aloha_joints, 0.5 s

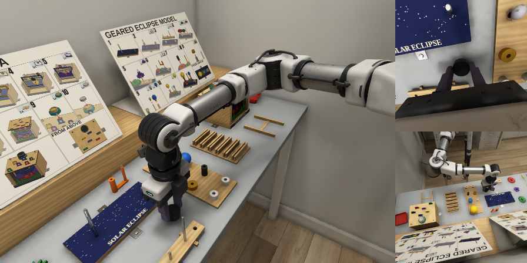R joints 21 81 -97 110 -100 86 78, 617 267 776, -1 0 -100, 21 -98 0, 38. Torso joints 607. Base. Camera 281 491 1260, 60 -58 -55, -71 -70 -4
[0.360, 1.420, -1.693, 1.921, -1.748, 1.506, 1.368, 0.35, 0.607, 0.000, 0.000, 0.000]

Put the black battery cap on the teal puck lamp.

[0.549, 1.498, -1.607, 1.949, -1.645, 1.561, 1.068, 0.00, 0.604, 0.000, 0.000, 0.000]
